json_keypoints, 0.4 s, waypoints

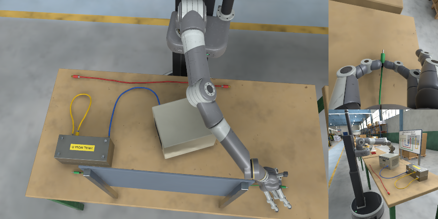R 673 554 879, 3 68 -74, 99 10 13, 4, tips 0 -16 158, 30 95 176, 0 11 161, -30 105 171. Base. Camera 1023 94 2408, -39 -10 -91, -19 98 -3
{"arm": {"points": [669.1, 472.5, 967.2, 660.9, 552.4, 877.2, 684.5, 554.8, 880.3], "thumb": [0.0, -16.2, 158.4], "index": [30.3, 94.8, 175.7], "middle": [0.0, 11.0, 160.6], "ring": [-30.3, 105.0, 170.5]}, "base": [0.0, 0.0, 0.000]}

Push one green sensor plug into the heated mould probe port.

{"arm": {"points": [651.3, 436.5, 1027.2, 651.7, 518.9, 939.4, 671.6, 518.3, 941.2], "thumb": [0.0, -8.2, 153.5], "index": [30.3, 93.2, 176.5], "middle": [0.0, -1.1, 153.7], "ring": [-30.3, 94.4, 176.0]}}
